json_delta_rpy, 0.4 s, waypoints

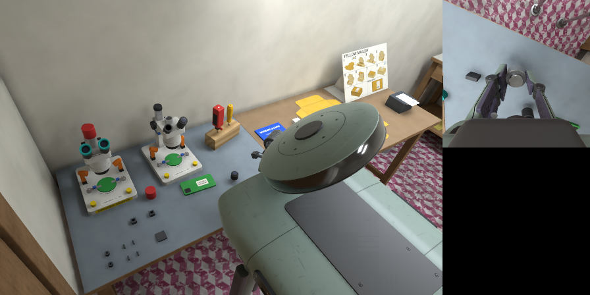R 460 -227 60, 0 0 -100, -36 93 0, 34. Base. Camera -111 397 1036, 60 -40 -69, -51 -86 6

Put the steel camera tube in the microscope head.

{"arm": {"position": {"x": 110.0, "y": 27.4, "z": 115.1}, "rotation": {"roll": -0.1, "pitch": -0.1, "yaw": 3.3}, "grip": 0.00}}
